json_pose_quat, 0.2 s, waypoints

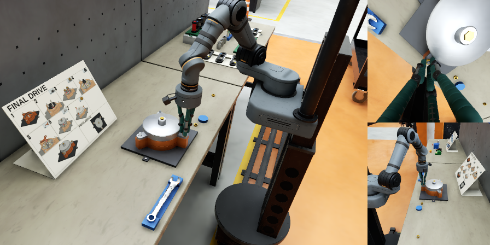R 364 298 93, 0 0 -100, 100 -4 0, 14. Base. Camera 63 1203 818, 26 -77 -58, -92 -37 8
{"arm": {"position": [0.364, 0.298, 0.093], "rotation": [0.000, -0.722, -0.691, -0.001], "gripper": 0.014}, "base": [0.000, 0.000, 0.000]}

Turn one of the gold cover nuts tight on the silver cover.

{"arm": {"position": [0.364, 0.299, 0.088], "rotation": [0.000, -0.822, -0.570, -0.001]}}
